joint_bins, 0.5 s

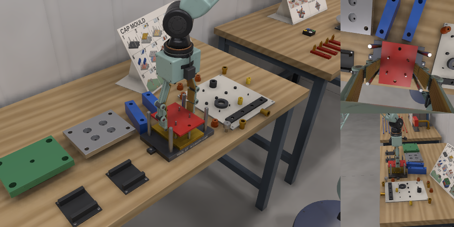R joints 49 36 103 0 41 41, 534 -572 89, 0 0 -100, -100 0 0, 115. Torso joints 56. Camera 1166 99 780, -53 -60 -60, -75 66 0

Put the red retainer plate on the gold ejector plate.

128 133 130 128 121 128 153 128
